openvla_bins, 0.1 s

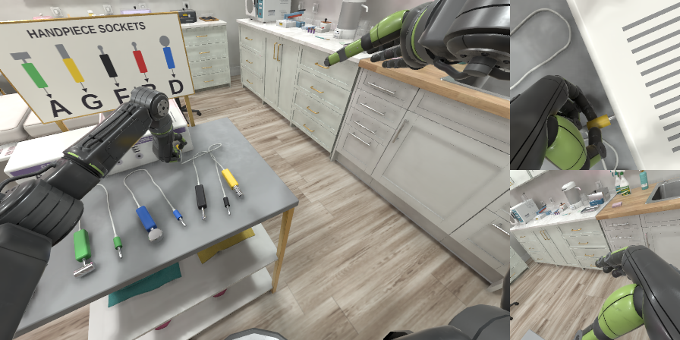R 170 -205 345, -50 -13 86, 79 -48 38, 96, tips 15 -12 123, 21 106 124, 4 106 125, -13 107 122, -28 104 102. L -245 -64 676, 39 12 91, 64 -75 -18, 0, tips 16 -36 105, 18 -57 108, 7 -45 63, -10 -43 56, -22 -41 51. Base. Camera 1306, 0 -72 -69

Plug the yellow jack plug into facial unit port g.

128 128 128 128 128 128 255 128 128 128 128 128 128 128 128 128 128 128 128 128 128 128 127 126 130 128 128 128 0 128 128 128 128 128 128 128 128 128 128 128 128 128 128 128 128 128 128
